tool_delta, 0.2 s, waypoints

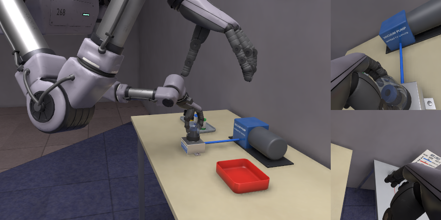R 97 74 515, 0 100 0, 96 0 -26, 96, tips 15 -12 123, 26 105 124, 5 106 125, -16 106 122, -40 102 103. L 124 402 1099, 0 100 -1, -76 -1 -66, 49, tips 16 -14 125, 23 -79 125, 5 -78 125, -12 -42 56, -28 -40 51. Base. Camera 1354, 0 28 96, 100 -1 0

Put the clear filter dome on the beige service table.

R500500501 L500500498501499412486t499487498i499508499m500507499r500499499l500500500 B500500500
